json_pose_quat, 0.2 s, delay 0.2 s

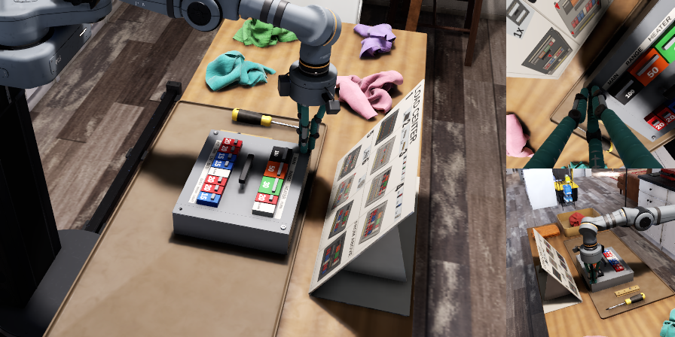R 720 11 920, 0 0 -100, -16 -99 0, 10. Base. Camera 836 -1157 1837, -15 75 -65, 97 22 3
{"arm": {"position": [0.720, 0.011, 0.920], "rotation": [0.002, 0.997, -0.082, 0.001], "gripper": 0.010}, "base": [0.000, 0.000, 0.000]}

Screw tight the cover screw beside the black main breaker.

{"arm": {"rotation": [0.001, 0.969, 0.247, 0.001], "gripper": 0.025}}
